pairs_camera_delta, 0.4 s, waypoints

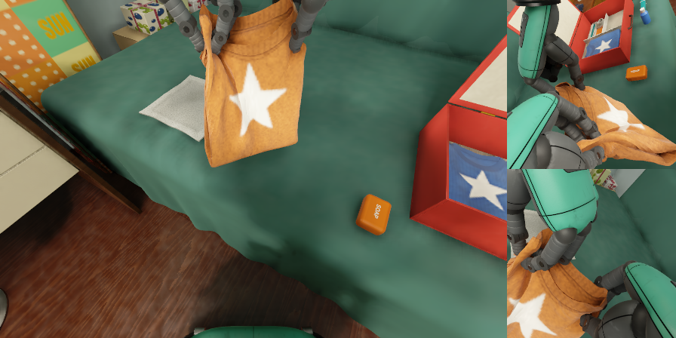R 52 -158 242, 0 56 83, -26 -80 54, 0, tips 16 44 122, 25 58 125, 7 56 124, -10 43 56, -22 42 51. L -59 -157 240, 0 55 83, -100 6 -4, 0, tips 17 -42 122, 22 -59 125, 3 -55 124, -10 -43 56, -22 -42 51. Base. Head 0 27. Camera 437, 0 -56 -83

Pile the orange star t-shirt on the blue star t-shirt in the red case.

R: position x=+3 y=+0 z=+0 rotation rx=+0.0 ry=-0.1 rz=+0.1 thumb thumb_x=+3 thumb_y=+27 thumb_z=-15 index index_x=-5 index_y=-18 index_z=-8 middle middle_x=-2 middle_y=-14 middle_z=-7 ring ring_x=+0 ring_y=+0 ring_z=+0 little little_x=+1 little_y=-1 little_z=+0 | L: position x=+2 y=+0 z=-1 rotation rx=+0.0 ry=-0.2 rz=+0.1 grip=-1 thumb thumb_x=+2 thumb_y=-27 thumb_z=-14 index index_x=-1 index_y=+15 index_z=-6 middle middle_x=+2 middle_y=+13 middle_z=-7 ring ring_x=+0 ring_y=+0 ring_z=+0 little little_x=+1 little_y=+1 little_z=+1 | base forward=-4 left=-43 turn_left=-8.1
